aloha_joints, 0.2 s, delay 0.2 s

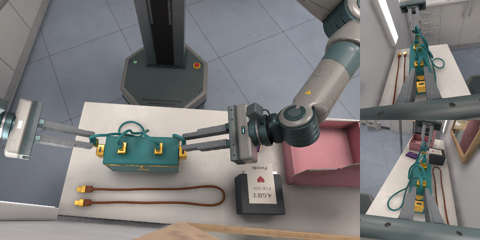R joints 69 39 -61 84 -62 69 -58, 676 -86 992, -5 84 -55, 100 6 0, 19. L joints 78 52 -79 88 -46 59 -67, 664 171 994, 4 -86 -52, -100 -5 0, 19. Torso joints 665. Camera 849 167 1594, -38 -3 -93, -7 100 -1
[1.358, 0.908, -1.371, 1.533, -0.796, 1.033, -1.167, 0.15, 1.212, 0.675, -1.069, 1.458, -1.074, 1.210, -1.014, 0.15, 0.665]

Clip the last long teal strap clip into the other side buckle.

[1.321, 0.894, -1.370, 1.509, -0.802, 1.021, -1.203, 0.00, 1.184, 0.665, -1.072, 1.428, -1.082, 1.204, -1.054, 0.00, 0.665]
